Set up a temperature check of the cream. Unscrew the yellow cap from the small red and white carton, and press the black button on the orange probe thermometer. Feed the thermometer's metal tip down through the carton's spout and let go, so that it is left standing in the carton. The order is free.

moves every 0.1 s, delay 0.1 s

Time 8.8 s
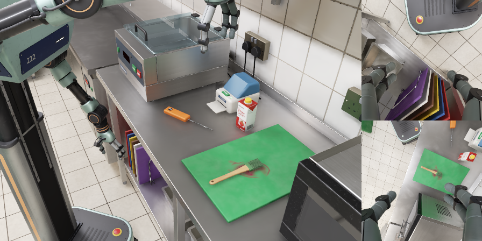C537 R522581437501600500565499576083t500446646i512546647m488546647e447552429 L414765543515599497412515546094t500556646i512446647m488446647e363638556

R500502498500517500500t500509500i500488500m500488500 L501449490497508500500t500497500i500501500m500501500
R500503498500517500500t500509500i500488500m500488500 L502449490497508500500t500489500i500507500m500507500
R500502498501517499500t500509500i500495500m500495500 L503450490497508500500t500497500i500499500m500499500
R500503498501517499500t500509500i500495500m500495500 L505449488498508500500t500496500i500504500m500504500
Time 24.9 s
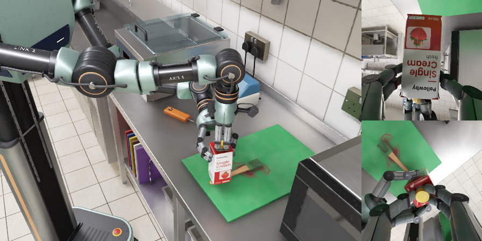C537 R528652425500600500500500400016t500482645i512513646m488516647e448595425 L527663425520534408598500521049t500532645i512466647m488466647e441641509

R496499500500445500500
R496499500500444500500
R496499500500446500500
R496499500500445500500
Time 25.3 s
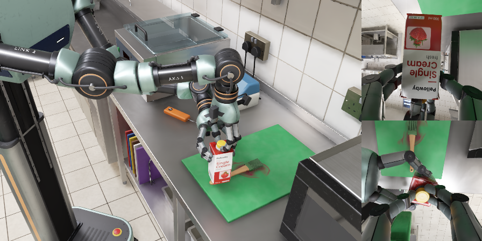C537 R528652425500600499572499430016t500482645i512513646m488517647e447597425 L527663425520534408598500521049t500532645i512466647m488466647e441641509

R496498501500445500500
R496498501500445500500
R496499500500446501500
R497499500500446501500
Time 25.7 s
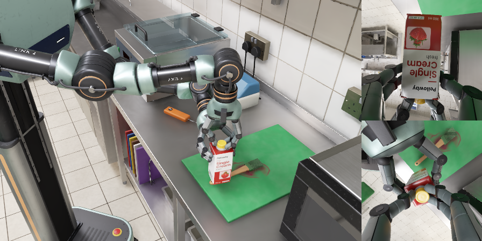C537 R527651425500600500600500504016t500482645i512513646m488517647e447597425 L528662425520534408598501521049t500532645i512466647m488466647e441641509

R497498500500446500500
R496498500500446500500
R496499500500446500500
R497499499500445500500
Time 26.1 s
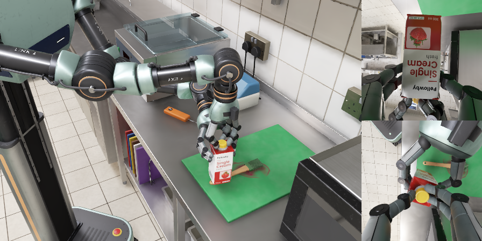C537 R527651425500600500566500575016t500482645i512513646m488517647e447598425 L528662425520534408598501521049t500532645i512466647m488466646e442641509

R497498499500445500500
R497498500500447500500
R497499500500447500500
R497499500500446500500
